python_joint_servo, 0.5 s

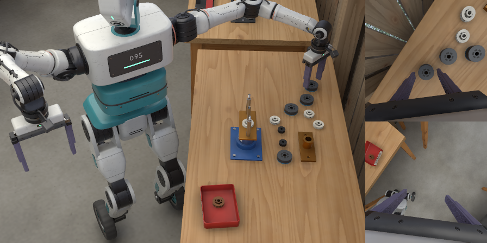R joints -31 138 40 66 127 -104 10, 472 -407 1193, 0 0 -100, 0 -100 0, 128. L joints 102 98 -110 63 -88 82 -22, 257 739 859, 0 0 -100, 23 -97 0, 72. Torso joints 346. Camera 1532 -491 2301, -64 31 -70, 45 89 -2
right.servo_j([-0.540, 2.404, 0.706, 1.149, 2.220, -1.818, 0.169])
right.gripper.move(0.128)
left.servo_j([1.773, 1.716, -1.912, 1.099, -1.534, 1.429, -0.382])
left.gripper.move(0.072)
torso.move(0.346)

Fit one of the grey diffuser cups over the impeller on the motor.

left.servo_j([1.733, 1.699, -1.976, 1.082, -1.473, 1.341, -0.390])
